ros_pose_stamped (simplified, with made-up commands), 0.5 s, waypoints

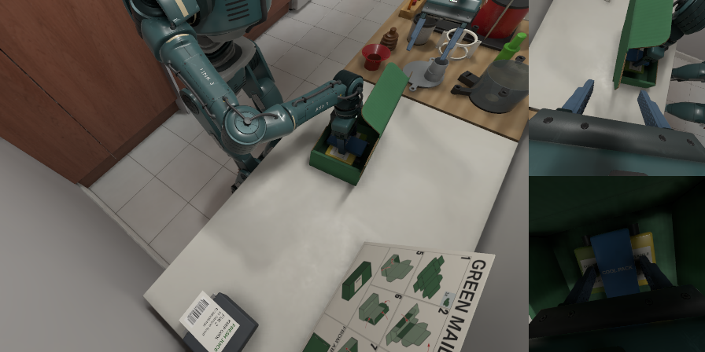R 468 -10 41, 21 2 -98, 9 -100 0, 74. L 535 199 251, 4 -60 -80, -100 -9 2, 74. Base. Camera 599 -526 710, -35 35 -87, 79 61 -8
right_pose: {position: {x: 0.4675, y: -0.0100, z: 0.0407}, orientation: {x: -0.993, y: -0.045, z: -0.108, w: 0.007}}
right_gripper: {position: 0.0736}
left_pose: {position: {x: 0.5354, y: 0.1989, z: 0.2509}, orientation: {x: 0.703, y: -0.637, z: 0.228, w: 0.220}}
left_gripper: {position: 0.0741}
base: {forward: 0.0000, left: 0.0000, turn_left: 0.000}

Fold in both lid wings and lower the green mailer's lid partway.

right_pose: {position: {x: 0.4595, y: -0.0109, z: 0.0831}, orientation: {x: -0.993, y: -0.045, z: -0.108, w: 0.007}}
left_pose: {position: {x: 0.5355, y: 0.1990, z: 0.2512}, orientation: {x: 0.703, y: -0.637, z: 0.228, w: 0.220}}
